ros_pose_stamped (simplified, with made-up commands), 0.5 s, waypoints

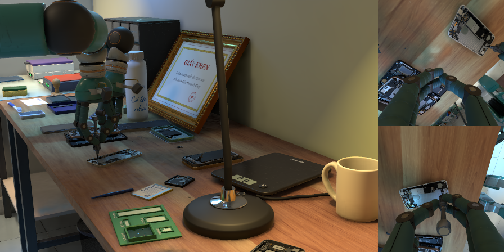R 503 -84 65, 0 0 -100, -99 -16 0, 4, tips 0 -11 144, 12 11 146, -12 11 146. L 563 48 52, -28 -13 -95, -70 -65 30, 0, tips 0 5 145, 12 -3 147, -12 -5 146. Base. Camera 172 -1256 391, 43 87 -25, 90 -45 -2
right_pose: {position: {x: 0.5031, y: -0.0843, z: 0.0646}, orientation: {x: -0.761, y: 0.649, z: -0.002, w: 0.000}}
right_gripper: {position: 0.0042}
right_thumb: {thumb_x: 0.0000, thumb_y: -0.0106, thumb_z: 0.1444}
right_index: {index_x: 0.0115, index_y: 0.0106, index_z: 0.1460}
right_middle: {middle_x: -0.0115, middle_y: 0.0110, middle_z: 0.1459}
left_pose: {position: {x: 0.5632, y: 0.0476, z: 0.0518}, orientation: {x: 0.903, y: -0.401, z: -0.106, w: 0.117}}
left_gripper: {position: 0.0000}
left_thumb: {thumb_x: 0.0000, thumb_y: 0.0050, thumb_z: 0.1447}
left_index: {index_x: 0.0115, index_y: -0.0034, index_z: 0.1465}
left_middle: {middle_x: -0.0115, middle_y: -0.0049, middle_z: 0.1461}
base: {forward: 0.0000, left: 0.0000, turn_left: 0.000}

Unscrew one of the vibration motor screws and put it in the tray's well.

right_pose: {position: {x: 0.5022, y: -0.0825, z: 0.0619}, orientation: {x: -0.928, y: 0.372, z: -0.002, w: -0.001}}
right_gripper: {position: 0.0000}
right_thumb: {thumb_x: 0.0000, thumb_y: 0.0090, thumb_z: 0.1338}
right_index: {index_x: 0.0115, index_y: -0.0061, index_z: 0.1382}
right_middle: {middle_x: -0.0115, middle_y: -0.0080, middle_z: 0.1369}
left_pose: {position: {x: 0.5640, y: 0.0476, z: 0.0525}, orientation: {x: 0.903, y: -0.401, z: -0.105, w: 0.117}}
left_thumb: {thumb_x: 0.0000, thumb_y: 0.0028, thumb_z: 0.1442}
left_index: {index_x: 0.0115, index_y: -0.0013, index_z: 0.1459}
left_middle: {middle_x: -0.0115, middle_y: -0.0038, middle_z: 0.1455}
base: {forward: 0.0002, left: 0.0000, turn_left: 0.000}
